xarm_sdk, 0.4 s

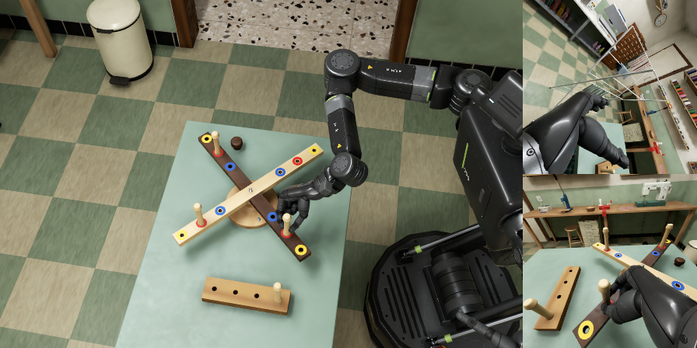R 556 -19 111, 35 51 -79, 80 -60 -3, 3, tips 15 33 124, 16 58 125, 6 45 63, -10 42 56, -22 41 51. L 329 421 377, 88 -46 -6, -42 -84 34, 96, tips 15 12 123, 21 -106 124, 4 -106 125, -13 -107 122, -28 -104 102. Base. Camera 686 693 1464, -6 -54 -84, -99 16 -4
right.set_servo_cartesian([555.6, -19.0, 111.4, -177.9, -38.0, 51.9])
right.set_gripper_position(29)
right.move_thumb(15.1, 33.3, 124.1)
right.move_index(16.1, 58.2, 125.0)
right.move_middle(6.5, 45.0, 63.1)
right.move_ring(-10.5, 42.4, 56.2)
right.move_little(-21.8, 41.3, 51.2)
left.set_servo_cartesian([329.0, 420.5, 377.3, 99.3, -70.0, 53.5])
left.set_gripper_position(850)
left.move_thumb(15.0, 12.0, 123.1)
left.move_index(21.1, -105.6, 124.2)
left.move_middle(4.0, -106.2, 125.3)
left.move_ring(-12.6, -106.9, 121.5)
left.move_little(-28.2, -104.4, 102.2)
base.move(0.0, 0.0, 0.0)

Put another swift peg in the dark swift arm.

right.set_servo_cartesian([555.6, -19.0, 111.5, -178.0, -38.0, 51.9])
right.set_gripper_position(39)
right.move_thumb(15.2, 32.2, 124.2)
right.move_index(16.1, 59.6, 125.1)
right.move_middle(6.4, 44.4, 63.6)
right.move_ring(-10.7, 42.6, 55.8)
right.move_little(-21.1, 40.8, 51.5)
left.set_servo_cartesian([329.1, 420.3, 377.3, 99.4, -70.0, 53.4])
